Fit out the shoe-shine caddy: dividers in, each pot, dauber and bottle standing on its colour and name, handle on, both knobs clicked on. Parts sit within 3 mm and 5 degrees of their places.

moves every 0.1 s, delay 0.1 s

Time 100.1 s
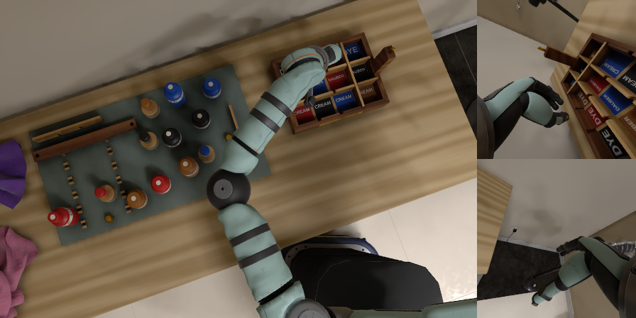C582 R696733277500600500530500595081t513490603i518589604m503590605e726700189 L550760348484594531412501452015t513475605i518447605m503447605e497727262

L447496503500486501500
L446495501500486502500
L446495499500485502500
L447496496500485501500
L447495493501485501500
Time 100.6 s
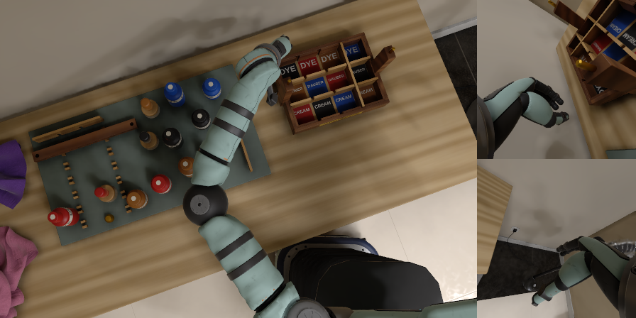C582 R696733277500600500530500595081t513490603i518589604m503590605e726700189 L520758349474593526429500430015t513475605i518447605m503447605e486724254

L447495491501484502500
L448495489500484502500e484490484
L449495487500484501500
L449495484500484501500
L449495482500484501500
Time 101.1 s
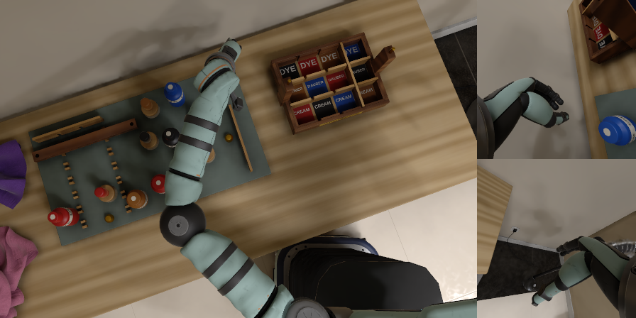C582 R696733277500600500530500595081t513490603i518589604m503590605e726700189 L490756344466592518453499412015t513475605i518447605m503447605e476720244

L450495481500484501500
L450496481500484502500
L450495481500484502500
L450495480500485501500
L450495480501485501500
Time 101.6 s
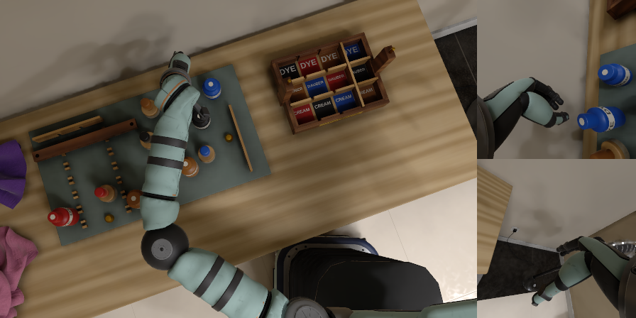C582 R696732277500600500530500595081t513490603i518589604m503590605e726700189 L462755333460592506481499402015t513475605i518447605m503447605e469716234

L450495480501485502500
L450495480500486502500
L450496480500486501500
L450495480500487501500
L451496481500488502500
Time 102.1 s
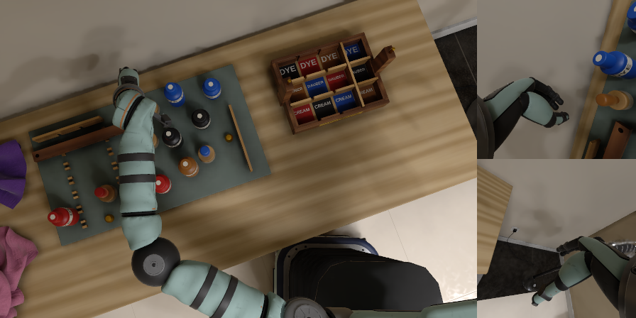C582 R696732277500600500530500595081t513490603i518589604m503590605e726700189 L434753322459591496508499400015t513475605i518447605m503447605e467714229

L452502481500489502500
L454509482500490501500
L463522485500491501500
L474532489500492501500
L485533494500494501500
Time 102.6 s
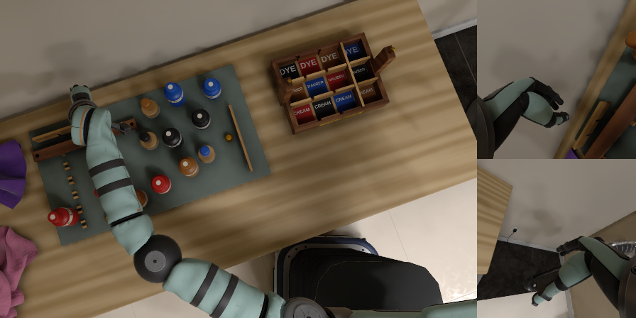C582 R696732277500600500530500595081t513490603i518589604m503590605e726700189 L410760313459590488528499404015t513475605i518447605m503447605e468720232

L494528497500496501500e505511507
L500522498500497501500
L501518499
L502518499
L501517499
